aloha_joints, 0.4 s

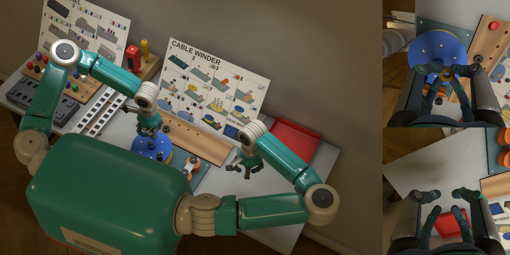R joints 60 84 -52 133 96 -89 46, 332 -319 185, 0 -1 -100, 95 30 -1, 30, tips 0 -22 123, 22 0 123, 0 22 123, -22 0 123. L joints 100 36 -94 108 -82 69 140, 379 57 137, 0 0 -100, 64 77 0, 21, tips 0 18 122, 17 0 122, 0 -17 122, -18 0 122. Torso joints 447. Base. Camera -544 -460 1675, 53 21 -82, 37 -93 1
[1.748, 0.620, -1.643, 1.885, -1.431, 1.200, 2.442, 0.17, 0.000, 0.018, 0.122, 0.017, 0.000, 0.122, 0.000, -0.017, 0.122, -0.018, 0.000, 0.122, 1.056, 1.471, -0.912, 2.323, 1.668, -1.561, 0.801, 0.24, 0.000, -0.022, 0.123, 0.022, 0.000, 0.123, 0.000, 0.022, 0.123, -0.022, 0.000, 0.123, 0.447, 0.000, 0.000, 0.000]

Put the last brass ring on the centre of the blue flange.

[1.758, 0.591, -1.644, 1.931, -1.448, 1.189, 2.555, 0.05, 0.000, 0.011, 0.119, 0.007, 0.000, 0.117, 0.000, -0.005, 0.117, -0.006, 0.000, 0.117, 1.056, 1.471, -0.912, 2.323, 1.667, -1.561, 0.801, 0.24, 0.000, -0.022, 0.123, 0.022, 0.000, 0.123, 0.000, 0.022, 0.123, -0.022, 0.000, 0.123, 0.447, 0.000, 0.000, 0.000]
